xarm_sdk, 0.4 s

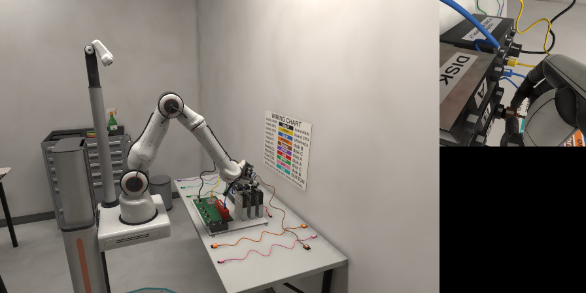R 692 91 184, 86 1 -52, 1 100 4, 7, tips 22 46 154, 25 85 157, 9 64 89, -15 61 79, -31 60 72. Base. Camera 33 -1144 814, 33 90 -29, 94 -35 -1
arm.set_servo_cartesian([692.2, 91.3, 183.9, 175.5, 58.7, 175.6])
arm.set_gripper_position(42)
arm.move_thumb(22.1, 46.4, 153.8)
arm.move_index(25.2, 84.5, 157.1)
arm.move_middle(8.9, 64.2, 89.3)
arm.move_ring(-14.5, 60.7, 79.1)
arm.move_little(-31.4, 59.9, 72.2)
base.move(0.0, 0.0, 0.0)

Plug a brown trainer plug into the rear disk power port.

arm.set_servo_cartesian([691.6, 89.2, 172.8, 163.4, 57.6, 165.3])
arm.set_gripper_position(0)
arm.move_thumb(26.3, 62.7, 147.3)
arm.move_index(28.2, 67.9, 149.2)
arm.move_middle(8.9, 64.2, 89.4)
arm.move_ring(-14.7, 61.4, 78.8)
arm.move_little(-30.9, 59.8, 72.3)
base.move(0.0, -0.1, 0.0)
